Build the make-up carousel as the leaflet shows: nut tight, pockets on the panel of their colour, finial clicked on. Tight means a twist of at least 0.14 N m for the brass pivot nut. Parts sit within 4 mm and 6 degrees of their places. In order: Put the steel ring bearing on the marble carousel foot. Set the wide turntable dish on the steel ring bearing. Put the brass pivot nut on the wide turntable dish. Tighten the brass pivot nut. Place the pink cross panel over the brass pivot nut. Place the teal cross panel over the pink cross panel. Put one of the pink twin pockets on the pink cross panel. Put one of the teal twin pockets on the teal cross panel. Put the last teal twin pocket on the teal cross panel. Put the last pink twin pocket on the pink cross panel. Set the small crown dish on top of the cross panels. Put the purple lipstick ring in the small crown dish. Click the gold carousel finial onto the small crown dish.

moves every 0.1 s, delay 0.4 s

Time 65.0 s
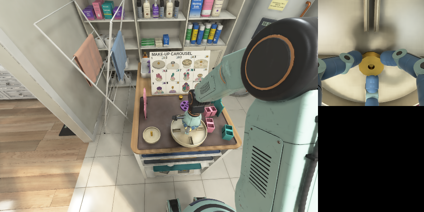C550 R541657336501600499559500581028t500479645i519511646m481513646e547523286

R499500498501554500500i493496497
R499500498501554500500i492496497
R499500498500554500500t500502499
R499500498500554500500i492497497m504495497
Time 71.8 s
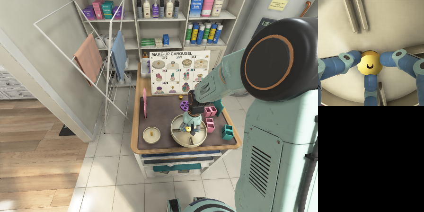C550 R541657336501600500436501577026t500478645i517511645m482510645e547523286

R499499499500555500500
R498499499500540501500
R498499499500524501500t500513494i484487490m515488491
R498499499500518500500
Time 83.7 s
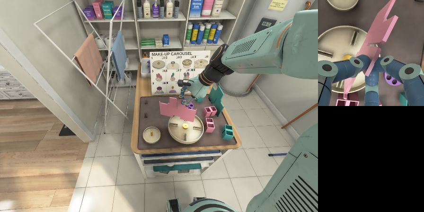C550 R534612346460591510523500597000t500490646i504505645m494505643e554511264

hold
hold
hold
R500501501499499503500t499526482i475477473
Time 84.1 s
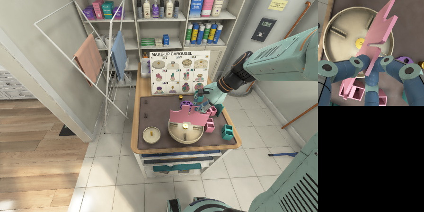C550 R545616340458590508516499599000t500490646i504505645m494505643e556512264

R499501503499499506500
R500501503
hold
hold
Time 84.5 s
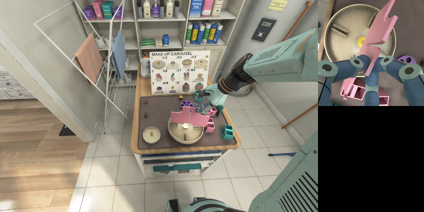C550 R545616340458590507516500599000t500490646i504505645m494505643e557512265

hold
R500502500500500501500
R500505500
R500507500
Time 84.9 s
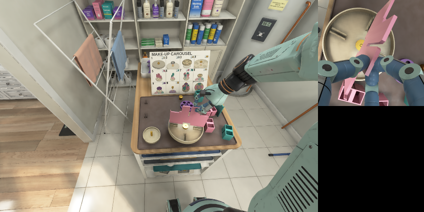C550 R545616341454588506515501599000t500490646i504505645m494505643e557513267

R500508500
R500511500
R500513500t499526482i476476473
R500511500
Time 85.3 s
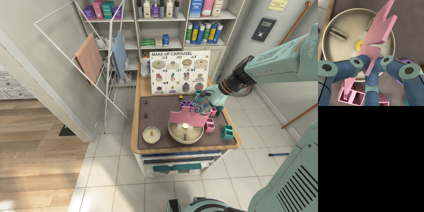C550 R545618341453588506515501599000t500490646i504505645m494505643e557513268

R500507499
R500503499500502500500
Rt499526482i476476474
R500500499500501500500t499527482
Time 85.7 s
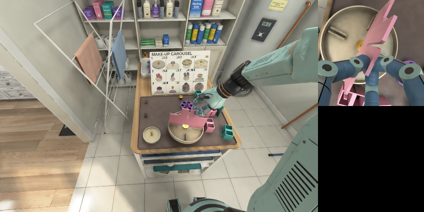C550 R545623341453588506515501599000t500490646i504505645m494505643e558514271

Rt499527482
Rt499527482
Rt499527482
Rt499527482
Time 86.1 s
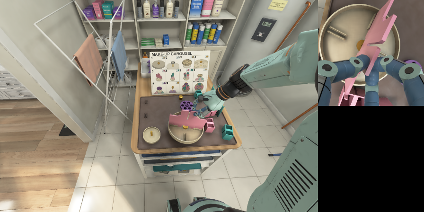C550 R545624341453588507517501599000t500490646i504504645m494505643e558514271

R501500501t499527482
R501500502499500499500t499521487i479484481m520487484
Rt500507496i493493495m507495495
Rt500499500i501500500m499500500
Rt500497500i503501500m497502500
Rt500496500i504502500m496502500
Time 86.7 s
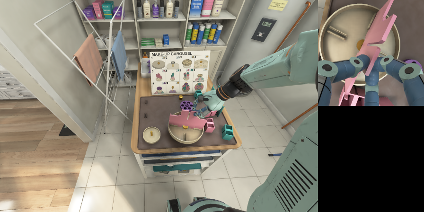C550 R545624341454588507517502598000t500490646i504504645m494505643e558514271

Rt500493500i510504500m495502501
Rt500493500i511505501m494502502
Rt500496500i508503501m495502502
R500498500m496502502
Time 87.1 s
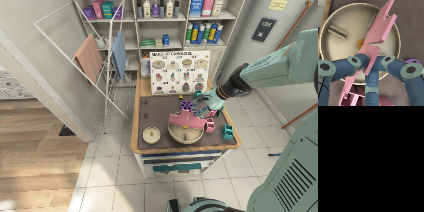C550 R545624341454589506517502598006t500486646i507506646m491507644e558514271

R500489500t500501500
R501479501m498501501
R508473506502502497500
R515473512505504492500
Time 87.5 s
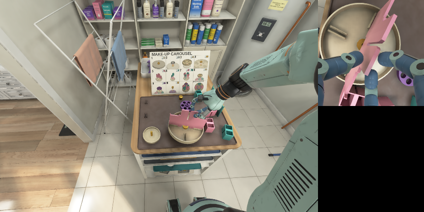C550 R545624341454589506517502598021t500480646i516510646m486509646e558514271

R521482517509509484500
R523494519512514477500t500499500i501500500m499500500
R523498520513519477500
R523500520513523482500t500498500i501501500m498501500
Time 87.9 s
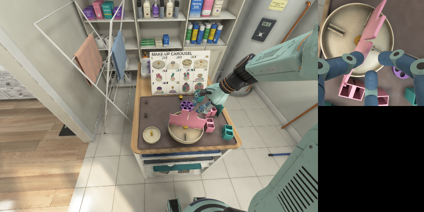C550 R548615343458590510519499598022t500481646i516510646m484510646e557513267

R524501521511527491500
R526501522508531500500i501501500
R527503522505533508500
R527504522503533513500t500499500i502501500m499501500
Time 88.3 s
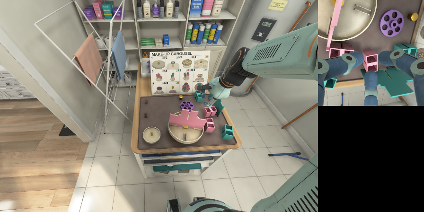C550 R560612354495594534541471586023t500480646i517510646m483510646e554510258

R528504522502532515500
R530505524501532516500t500498500m498501500
R535506527501529517500
R539508531501525517500i501500500
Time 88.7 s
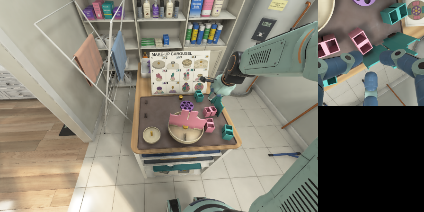C550 R570613362505591540574469560026t500479646i518511646m482511647e555511262

R537510529502516512500
R529511523502508506500
R518513514
R507515506
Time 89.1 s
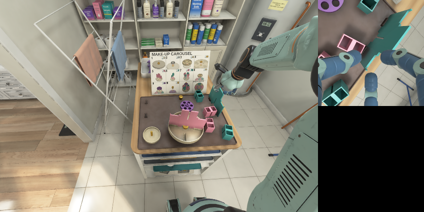C550 R587615376499592539599495514029t500477646i519511646m480512647e563518278

R502510501
hold
hold
hold
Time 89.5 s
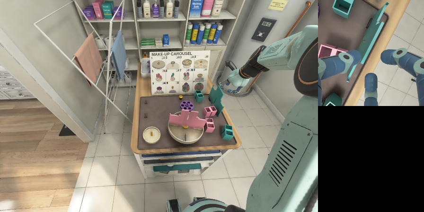C550 R595621383497591541600500507030t500477646i520511647m480512647e568524286

R499508500
R499516500501501501500
R499519500
R500520500500500500500
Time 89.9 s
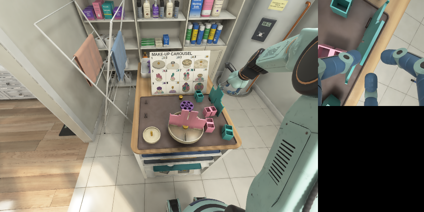C550 R595622383497591541600500507030t500477646i520511647m480512647e568524286

R500518500
R500512500
R500506499
R500502500
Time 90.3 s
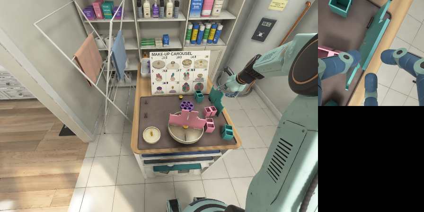C550 R595630383497591541600501506030t500477646i520511647m480512647e569526289

hold
Rt500504500i496498500m504497500
hold
Rt500504500i496498500m504498500
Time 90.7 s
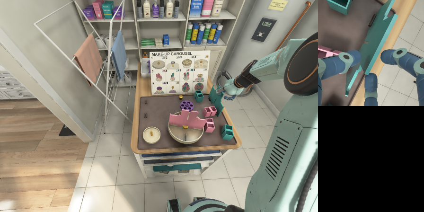C550 R595633383497591541600501506030t500477646i520511647m480512647e570527290

Rt500504500i496498500m505498500
Rt500504500i496498500m505498500
Rt500504500i496497500m504497500
Rt500504500i496497500m505497500
Rt500504500i496497500m505497500
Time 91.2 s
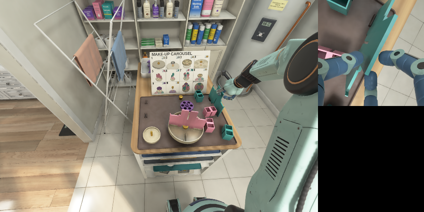C550 R595633383497591541600501506022t500481646i516509647m484509647e570527290

Rt500504501i495498500m505497500
Rt500500501i495498500m505497500
Rt500499500i499500500m506496500
Rt500507497i494496496m507495496
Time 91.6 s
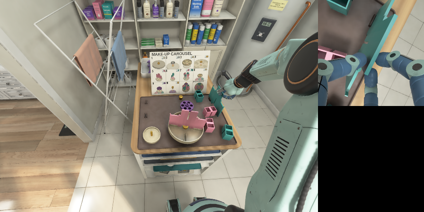C550 R595633383497591541600501506011t500486646i512507647m489507647e570527290

Rt500518490i481489486m519488485
Rt500527483i471483475m529483472
Rt500528481i470481472m531481469
Rt500527482i471482473
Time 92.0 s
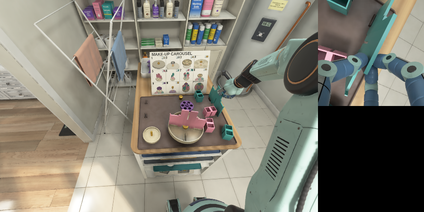C550 R595633383497591541600501506006t500486647i509506647m493505648e570527290

Rm530481471
hold
hold
R500488500
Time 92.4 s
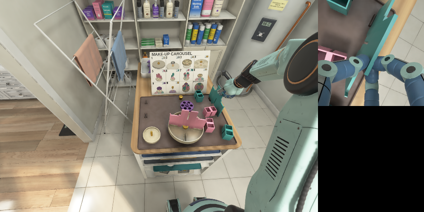C550 R595633383497591541600501506000t500490646i505504645m495504646e570527290

R500475498
R502465488
R505460478
R504462467500501500500
R500468458500502500500
R494470454499503500500
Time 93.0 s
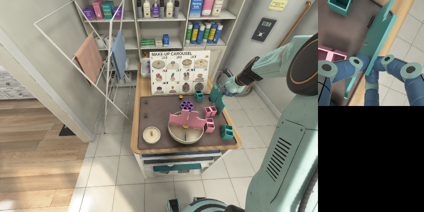C550 R595626382497591542600500506000t500490646i505504645m495504646e568523285

R488471455499503500500
R481471456499504500500
R476473457499505500500
R470474461499505500500
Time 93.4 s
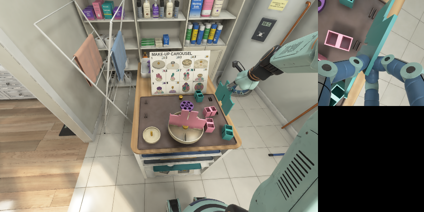C550 R596611366498591542600500504000t500490646i505504645m495504646e563513267

R465475464499506500500
R461476468500506501500
R457477472500506501500
R453480478499505501500
